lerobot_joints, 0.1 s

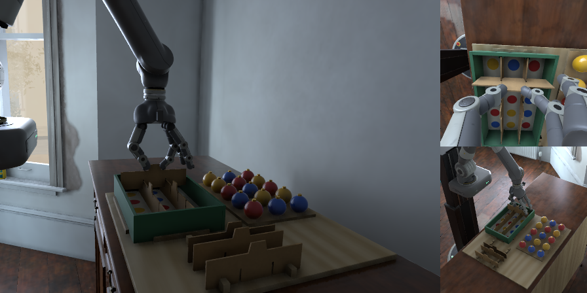R joints -4 17 6 129 -15 39 3, 460 67 1069, 1 -1 -100, 100 1 1, 25, tips 0 -25 175, 30 95 176, 0 24 178, -30 95 176. Torso joints 904. Base. Camera 261 -821 1277, 40 90 -17, 91 -40 5
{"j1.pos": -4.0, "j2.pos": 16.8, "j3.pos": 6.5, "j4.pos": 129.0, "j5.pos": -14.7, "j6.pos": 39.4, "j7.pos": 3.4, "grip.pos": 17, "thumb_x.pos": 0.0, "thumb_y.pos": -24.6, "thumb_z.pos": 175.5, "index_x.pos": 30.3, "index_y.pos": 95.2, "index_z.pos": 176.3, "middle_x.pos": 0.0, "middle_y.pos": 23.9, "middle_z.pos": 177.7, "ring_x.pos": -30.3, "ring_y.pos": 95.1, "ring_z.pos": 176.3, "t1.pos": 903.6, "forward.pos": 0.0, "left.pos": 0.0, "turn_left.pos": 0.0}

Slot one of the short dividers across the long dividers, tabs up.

{"j1.pos": -4.2, "j2.pos": 17.5, "j3.pos": 6.4, "j4.pos": 129.2, "j5.pos": -14.6, "j6.pos": 38.3, "j7.pos": 4.0, "grip.pos": 7, "thumb_x.pos": 0.0, "thumb_y.pos": -17.2, "thumb_z.pos": 173.3, "index_x.pos": 30.3, "index_y.pos": 94.8, "index_z.pos": 176.4, "middle_x.pos": 0.0, "middle_y.pos": 12.3, "middle_z.pos": 174.4, "ring_x.pos": -30.3, "ring_y.pos": 94.8, "ring_z.pos": 176.5, "t1.pos": 903.6, "forward.pos": 0.2, "left.pos": 0.0, "turn_left.pos": 0.0}
